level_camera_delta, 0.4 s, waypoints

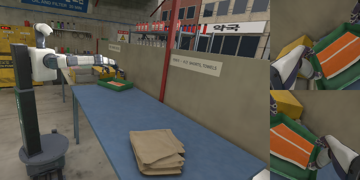R -159 428 1804, 4 99 14, 58 -14 80, 78, tips 15 0 125, 21 93 125, 4 93 125, -13 94 122, -28 95 107. L -336 429 1943, 12 99 6, -67 13 -73, 70, tips 15 -4 124, 21 -89 125, 4 -90 125, -13 -89 122, -27 -92 108. Base. Camera 580, 2 30 95, 100 -8 0

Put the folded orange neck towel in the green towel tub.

R489492476501501498516t500492500i500508500m500509500r500509500l500507497 L483492481502500497524t500512500i500488501m500488500r500487500l499491496 B500500500
